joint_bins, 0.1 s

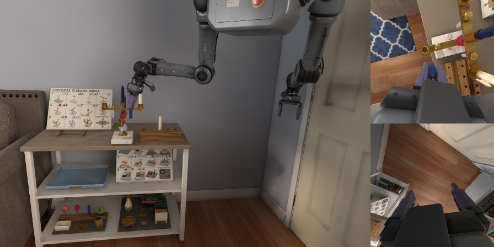R joints 25 -10 -21 60 -2 -86 26, 533 -33 948, 0 0 -100, 0 -100 0, 94. L joints 16 3 112 103 61 -72 -62, -99 624 983, -14 28 -95, 91 43 0, 22. Torso joints 660. Base. Camera -938 -453 1225, 75 61 -24, 64 -77 5

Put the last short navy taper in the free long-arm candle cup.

128 128 128 128 128 128 128 255 125 134 131 123 129 129 132 33 128 128 128 128
